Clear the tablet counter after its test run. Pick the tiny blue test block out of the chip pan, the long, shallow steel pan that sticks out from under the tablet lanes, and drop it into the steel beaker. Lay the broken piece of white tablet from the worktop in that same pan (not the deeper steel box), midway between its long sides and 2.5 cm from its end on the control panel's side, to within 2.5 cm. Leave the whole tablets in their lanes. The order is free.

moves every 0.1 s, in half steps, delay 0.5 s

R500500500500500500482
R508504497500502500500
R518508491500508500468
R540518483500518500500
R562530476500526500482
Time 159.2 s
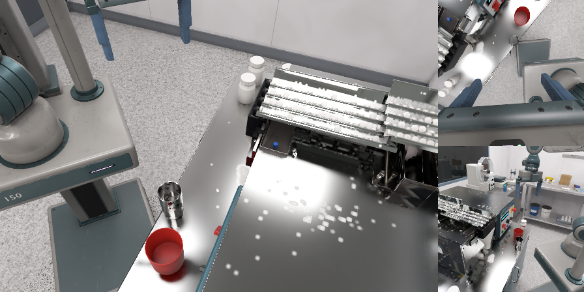C551 R477564357500600500408500460110e392504375

R581540469500534500500
R589544462498538501482
R593546460499540498500
R591550458499540498482
R594550462499542498500
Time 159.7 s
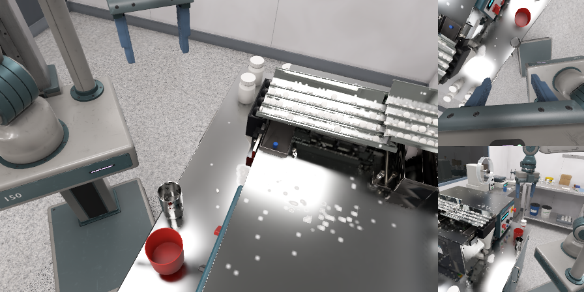C551 R482566354500600500405500468060e395504373

R597552466499542498500
R599554478499538498500
R597558492500536500500
R580560503500530500500
R556564505500522497500
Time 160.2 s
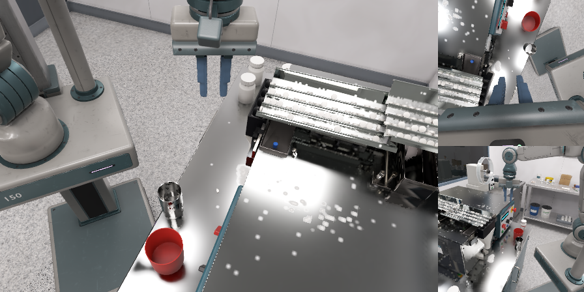C551 R505578344500600499400500501020e418508364

R529554505500514497500
R511538504
R504522502502504499500
hold
hold
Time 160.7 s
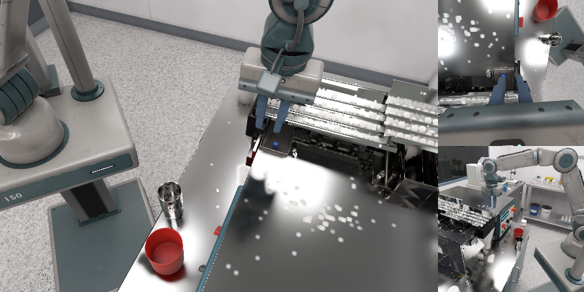C551 R528592341499600500405499531020e442518358

hold
hold
R500500500
R501504502
R504506505
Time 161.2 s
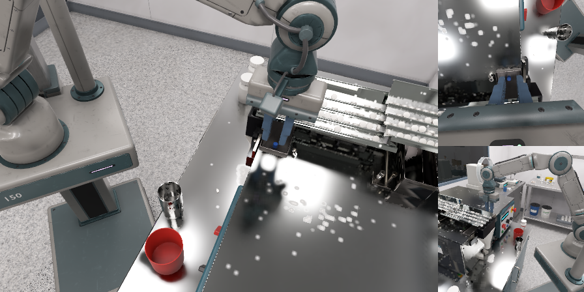C551 R530600341500600500407500537020e447522357

R505508504
R505508504
R504510502
R502510503
R501510502
R501510502
R500510500
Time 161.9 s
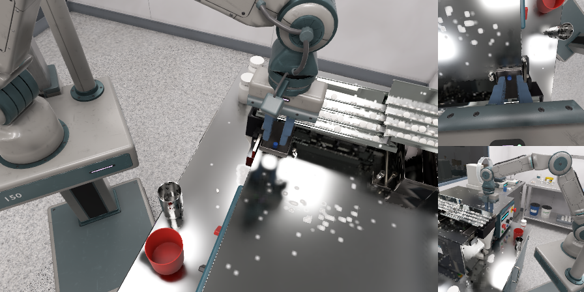C551 R531600342500600500407500536020e447522357

R500510500
R500510500
R500510500
R500510500
R499508498
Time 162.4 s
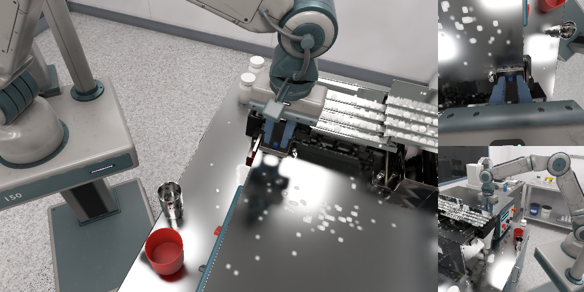C551 R532603342500600500407500536020e449523357

R499508498
R500508500
R500500500
hold
hold
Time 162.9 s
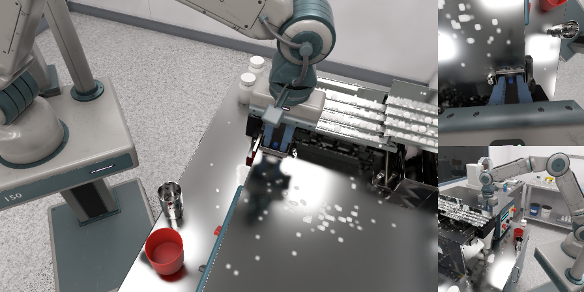C551 R532606342500600500407500536020e449523357

hold
hold
hold
R500500500500500500488
hold
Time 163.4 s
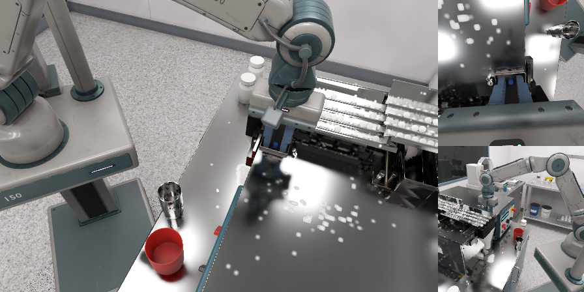C551 R532606342500600500407500536020e449523357

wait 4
R498490501500500500496
R497478500500498500497
R493458498500494500500
R484450495500490500500
R454460495500480500500
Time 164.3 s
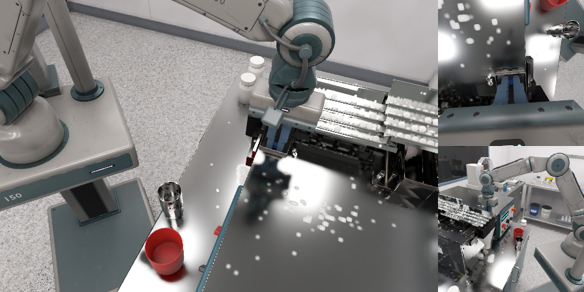C551 R532606342500600500407500536008e449523357

R423484498500472500500
R401510502500468500500
R397530503500468500500
R401548502498468501500
R406558501498470501500
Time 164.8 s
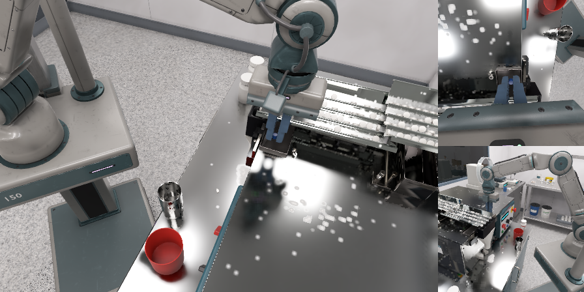C551 R530598342500600500405500532008e447521357

R412568499500470500500
R416574498501472502500
R420578497501472502500
R426582498500472500500
R433584498500472500500
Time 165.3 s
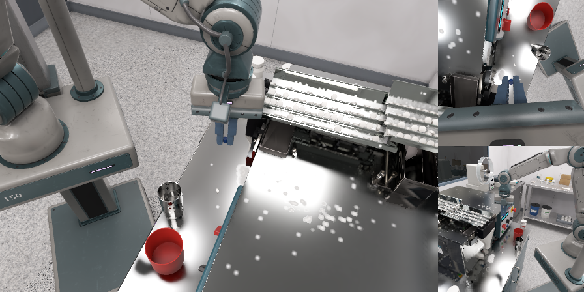C551 R506604342500600499400500505008e429512359

R443584501500474500500
R460578500500478500500
R476568501500484500500
R487548500500490500500
R494532499500494500500
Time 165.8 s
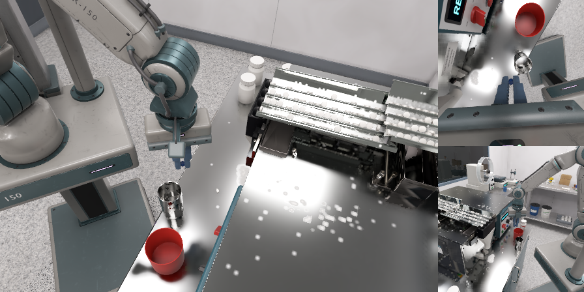C551 R486624342500600500402500480008e421509360

R499514498
R500506500
hold
hold
hold
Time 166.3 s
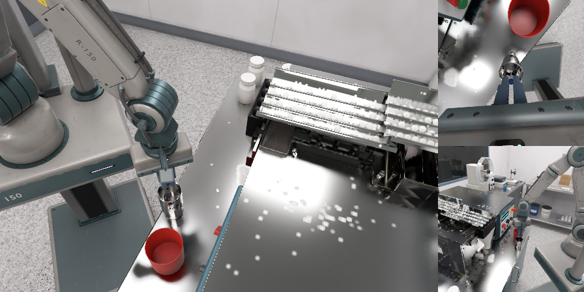C551 R478641342500600500406500465008e427512356

R500504500
R498512501
R498526504
R498534504
R500536503
R500532500
R498524501
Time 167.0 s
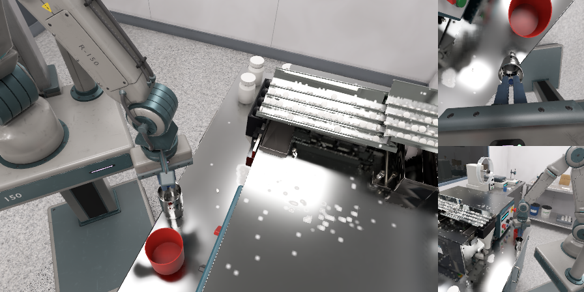C551 R478642342500600500407500464008e429512355

R498516501500500500506
hold
hold
hold
hold
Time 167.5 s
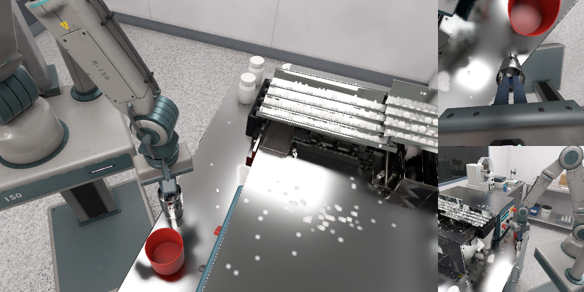C551 R478650343500600500407500464008e435516353

hold
hold
hold
R502488499
R503474500
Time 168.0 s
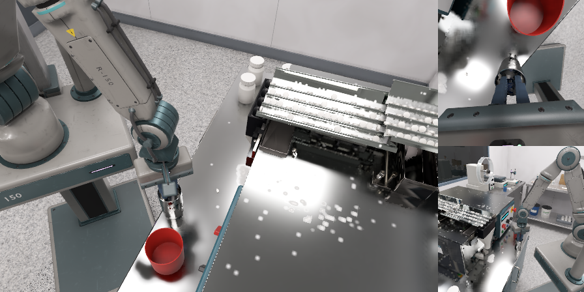C551 R478652343500600500407500464014e437517352

R515452506
R529446515498498501508
R553468527497498500500
R571506537497498500500
R573542537
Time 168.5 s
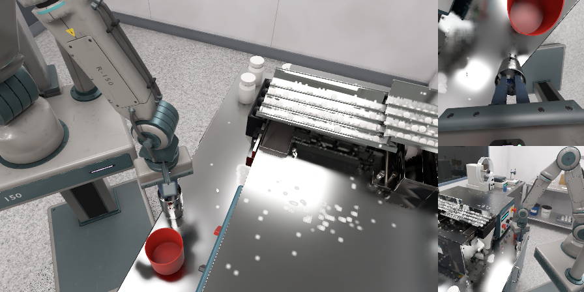C551 R478651343500600500407500464014e436516352

R567562535497500500500
R560572533
R557570529
R547564519499502498500
R534554512
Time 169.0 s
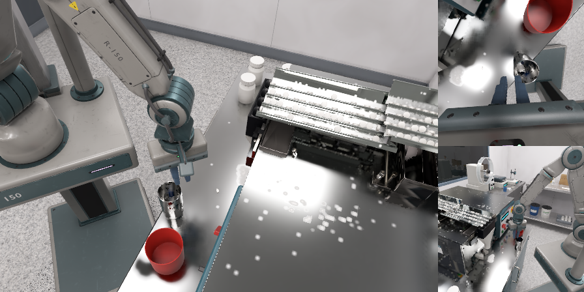C551 R488644348500600498407500463014e436515357

R518542507
R509528506
R501514502
hold
hold
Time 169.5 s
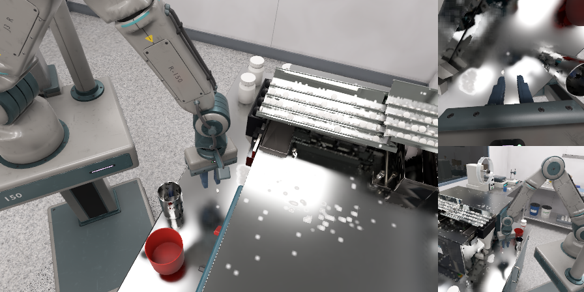C551 R503660355500600497407499464022e456528359

hold
hold
R501502502
R504508502
R504510502
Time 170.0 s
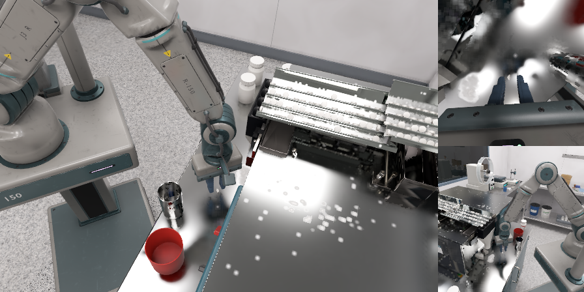C551 R506667356501600497407499464022e461533360

R503510500
R501510502
R501510502
R500510500
R499510498
R499510498
R500510500
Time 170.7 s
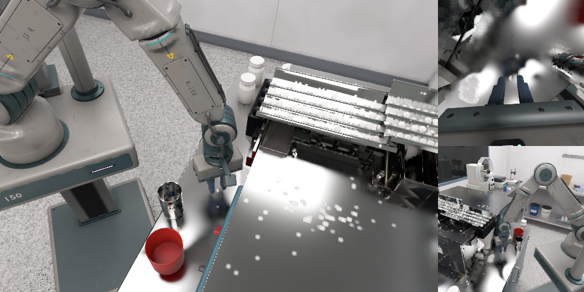C551 R506668356501600497407500464022e462534360

R500510500
R498508501
R500500500
hold
hold
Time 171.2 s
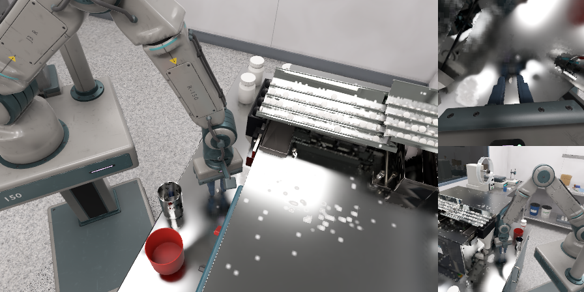C551 R507671356501600497407500464022e464536360

hold
hold
hold
R498500501500500500486
hold
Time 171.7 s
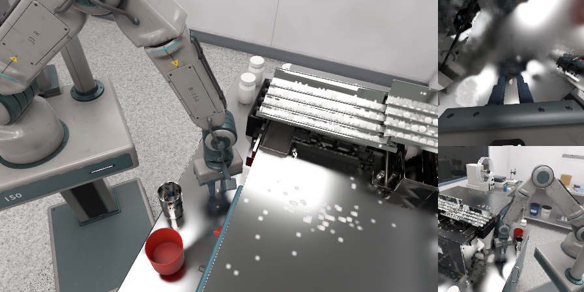C551 R507672356501600497407500464022e464536360

hold
R499500498500500500497
hold
hold
R500500500500500500509
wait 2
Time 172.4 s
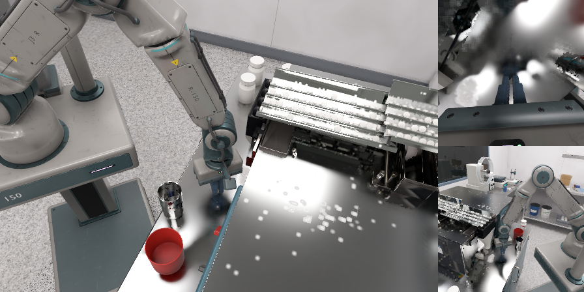C551 R507672357501600497407500464006e465536360

hold
hold
R500488500
R498474501
R492454499499504498500
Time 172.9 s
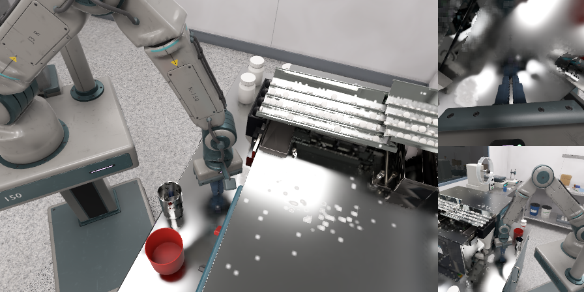C551 R507672356501600497407500464006e464536360

R480436497499508498500
R467418493497510500500
R457404490497512500500
R458394487498514501500
R464390485500516500500
R482388483500518500500
R501386482500520500500
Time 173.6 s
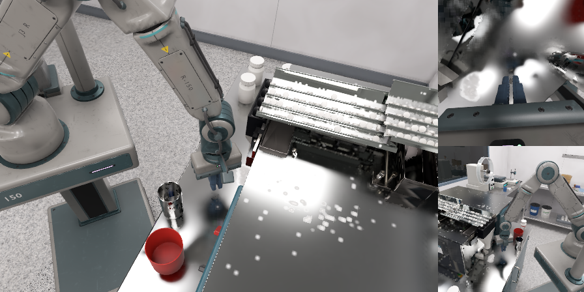C551 R505663356502600496406500467006e459530361

R520386480500522503500
R534392479501524502500
R548398474500526500500
R558404471500528500500
R570412467500530500500
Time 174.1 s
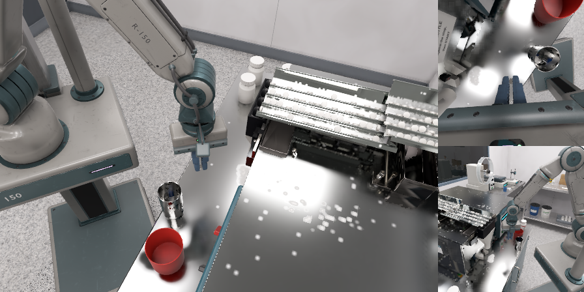C551 R496637353502600495402501479006e436514364

R580422467500532500500
R590436472500532500500
R594452479500532500500
R586482488502530499500
R568510494502526499500
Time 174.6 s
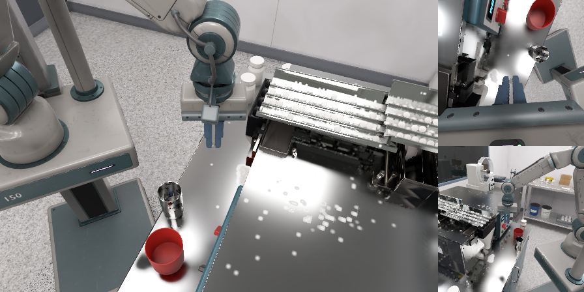C551 R505610347500600495400500500006e428511364

R539526498502518499500
R518528501499512498500
R504518502
hold
R500500500502500499500
